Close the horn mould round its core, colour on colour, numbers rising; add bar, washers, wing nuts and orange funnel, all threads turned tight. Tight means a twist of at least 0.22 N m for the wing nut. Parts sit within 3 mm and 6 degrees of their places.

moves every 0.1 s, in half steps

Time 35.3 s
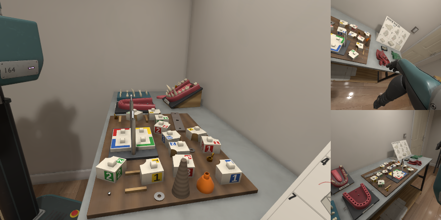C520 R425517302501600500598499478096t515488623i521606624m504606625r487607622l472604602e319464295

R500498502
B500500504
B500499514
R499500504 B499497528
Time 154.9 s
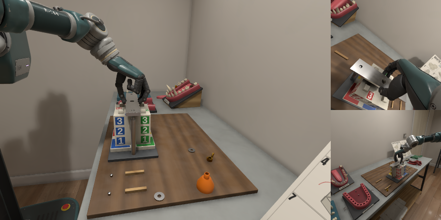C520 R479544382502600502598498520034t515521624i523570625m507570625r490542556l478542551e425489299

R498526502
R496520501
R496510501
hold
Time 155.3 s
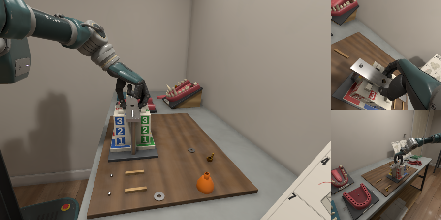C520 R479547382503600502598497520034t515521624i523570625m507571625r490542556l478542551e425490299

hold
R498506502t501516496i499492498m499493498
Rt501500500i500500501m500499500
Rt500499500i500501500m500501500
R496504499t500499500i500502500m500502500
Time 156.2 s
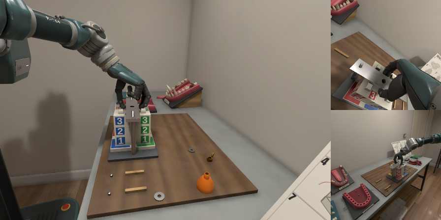C520 R479548382502600501598498520045t515516624i523576626m506576625r490542558l478541552e425491299

Rr500497504l501498506
Rr500499505l500499503
R498494502t501500500r500500504l500500503
R498482502t500501500r500501503l500500502
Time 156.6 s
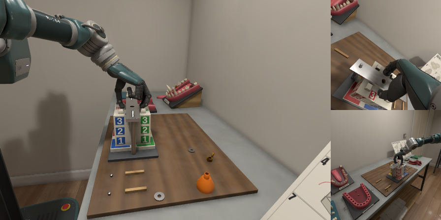C520 R479547382502600501598498520049t515514624i523577626m506578625r490540564l478540557e425491299

R498468502t500502500r500500502
R498456502r500500502
R496458501l501500501
R498468502e496486501
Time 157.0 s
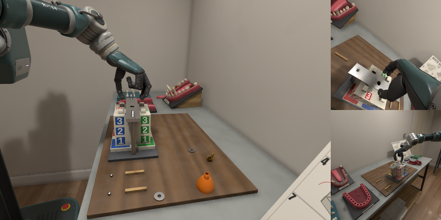C520 R479539382502600502598497519047t515515624i523577626m506578625r490541566l479540559e425489299

R498482502l500499501e496490499
Rl500499501
hold
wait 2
Rt500497501i499505501m500496498
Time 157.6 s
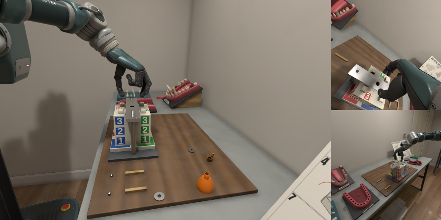C520 R479537382502600502598497520047t515516624i523578626m506578625r490541566l479539560e425488299

Rt500489501i497514501m499480487
Rt500480500i495522499m499472472
Rt500477498i494521497m500473458
Rt500483498i494514497m501486465
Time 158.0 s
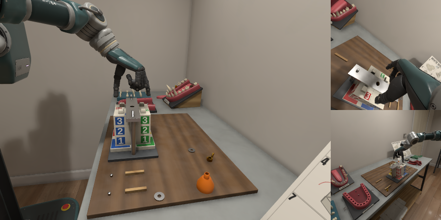C520 R479538382502600502598498520062t515497625i519599625m505548596r490541566l479539560e425488299

Ri497506498m501495480
Rm500499492
hold
hold
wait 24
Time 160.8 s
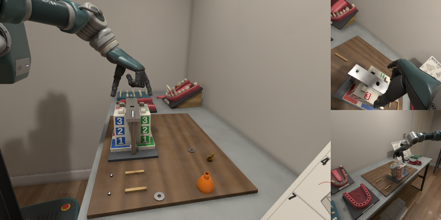C520 R479538382502600502598498520071t515488623i515605623m506543574r490541566l479539560e425488299

R502488500498498500500t500509501i499489502
R510478498498496500500t500514501i499483499
R527490494500490500500t500514499i500483495
R546510491500484500500t500512494i500487488
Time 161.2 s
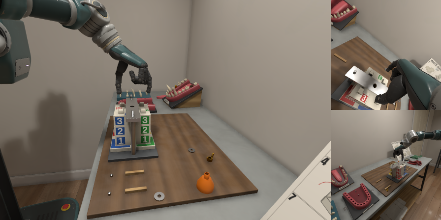C520 R482535382502600501597498523049t515501624i515588623m506543574r490541566l479539560e425487299

R567524488500476500500t500512487i501489485
R583532484500470500500t501511485i501490489
R592536482500468500500t501509488i501495494
R592536482500468500500e527494522
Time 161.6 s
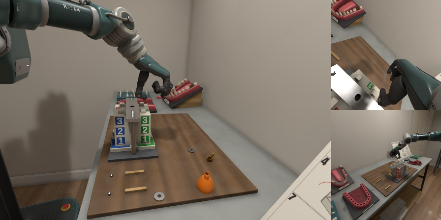C520 R500542378501600501590499543028t516516609i516575608m506543574r490541566l479539560e428489301

R592536482500468498500i500497500
R592540482500468498500i500499500
R586554483500470500500t500505499i500496499m500500499r500500499l500500499
R577566487500472498500t500502500i500499500m500501500r500499500l501500500
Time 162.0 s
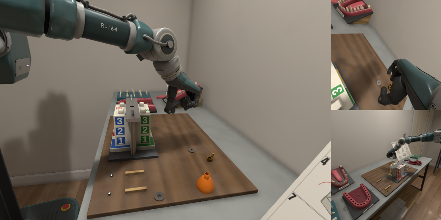C520 R520552374500600501578499563024t516519606i517573607m506543574r490541566l479539559e437489309

R560582491500478498500t500502500i500497500m500500499
R542592492500484498500t501507499i501492498m500500497r500500498l500501498
R521588495t500499500i500499500m500500501r500501500l499500500e529542533
R508576499500496498500t500499500i499503501m500500501r500500501l500500501
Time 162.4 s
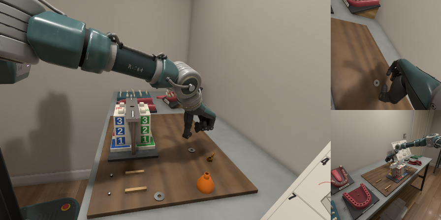C520 R531571371501600500570499572016t516524606i517567606m506543572r490540565l479539558e445498318

R500552502t500497501m500500502
R496534501
R496514501i500501500
hold
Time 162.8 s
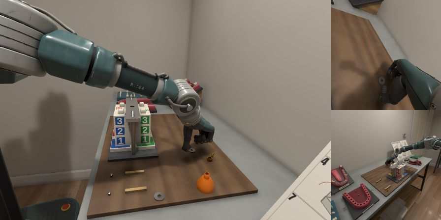C520 R531579371501600500569499572021t516522607i517572608m506543574r490540566l479539560e446502319

hold
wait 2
R497510504500500502500t501505500i501495500
R497520506
R495524505i501495500
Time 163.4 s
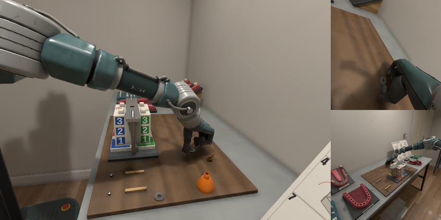C520 R531582372500600500569500572016t517525607i517569608m506543574r490540566l479539560e447504321

R496518501t500502500i500495500
R496510499498500500500i500495500
Rt500502500i500495500
Rt500503500i500495501
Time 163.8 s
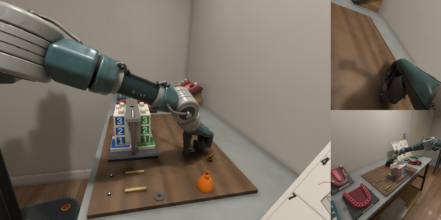C520 R531584372500600500569500572011t517527607i518564608m506543574r490540566l479539560e447505321

Rt500504500
Rt500504500i500495500
Rt500501499i500498499
R494500499t501503498i501496498m500500498r500501498l500500498
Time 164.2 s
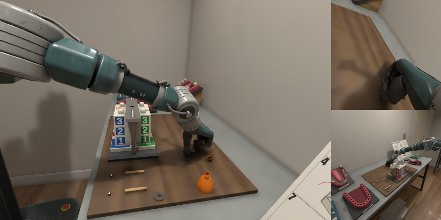C520 R531584372501600500569500572009t517529607i518562609m506543574r490540566l479539560e447505321

R492488499500498500500m500500497r500500497
R484470498500496500500t501504498i501495498m500500497l500500497
R466452495500490500500t500504498i501494498m500500497r500500497
R445444492500484500500t500505497i501493497m500500497r500500497l501501498
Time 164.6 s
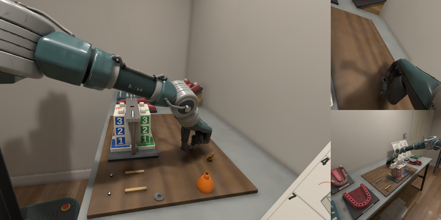C520 R528579371500600500566500575008t518530607i518562608m506543571r491540563l479539557e444502317

R429432487500478500500t500506497m500500497l501501498
R420426484500476500500i501492496m500500497r500500497l501501498
R416424483500474500500e445478447
R416422483500474502500m500500497r499500497l500500498e445482451
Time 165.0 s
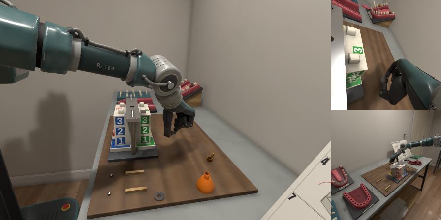C520 R511564367501600500552500585008t518530607i518562608m506544567r491540560l479540554e433497304

R416422483500472502500e444494455
R416424483500472502500m500500497r500501498l500500498e444500459
R420428484500474502500
R427434487500478502500
